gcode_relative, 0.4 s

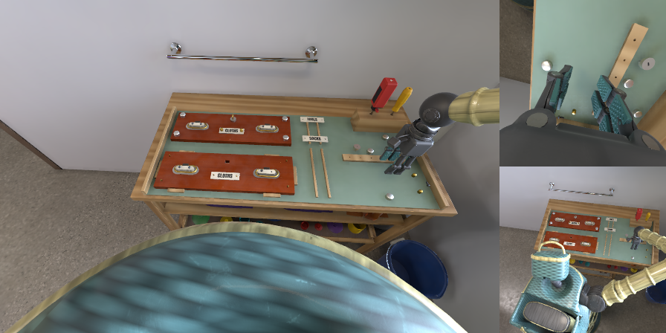R 649 -361 95, -1 0 -100, 99 17 -1, 46. Base. Camera 120 15 701, 55 13 -82, 22 -97 0

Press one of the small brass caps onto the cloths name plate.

G91 G1 X22.7 Y-94.5 Z-2.8
